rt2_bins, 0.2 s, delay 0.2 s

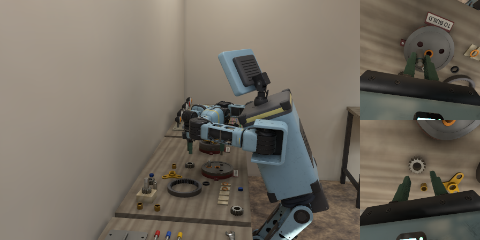R 502 -131 110, 0 0 -100, -42 91 0, 45. L 312 -141 138, -1 -1 -100, -23 97 -1, 19. Base. Camera -33 1794 831, 29 -92 -26, -96 -29 -1

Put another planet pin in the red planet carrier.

0 128 128 128 128 128 128 150 128 128 108 128 128 128 255 128 128 128
